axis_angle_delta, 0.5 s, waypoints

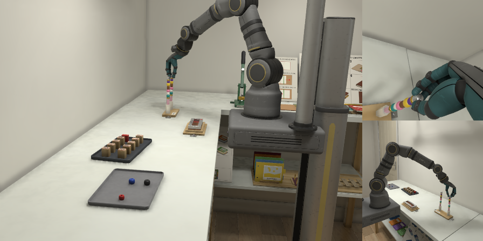R 443 -330 971, -1 2 -100, 70 -71 -2, 5, tips 10 32 104, 20 47 105, 5 50 105. Base. Camera 181 1403 1174, 12 -97 -23, -99 -13 3

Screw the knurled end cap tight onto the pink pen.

position: 0.2 -0.1 0.2; rotation: -0.04 -0.01 -1.00 31.1; gripper: 0.0; thumb: 0.7 1.4 -0.5; index: -0.1 -0.5 -0.1; middle: 0.0 -1.1 -0.5
base: 0.0 0.0 0.0
